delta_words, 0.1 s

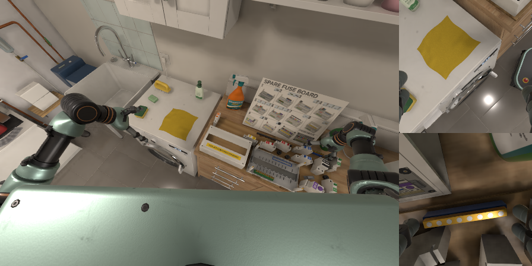R 665 721 278, 0 100 0, 84 0 -55, 108, tips 0 -63 146, 12 62 146, -12 62 146. L -259 503 325, 33 88 34, 29 25 -92, 126, tips 0 75 145, 12 -74 147, -12 -74 147. Base. Camera 760, 0 87 49, 100 0 0

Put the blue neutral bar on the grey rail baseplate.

R right 0 tipaway 0 close 3t500503500i500498500m500498500 L right 0 tipaway 0 B500500500
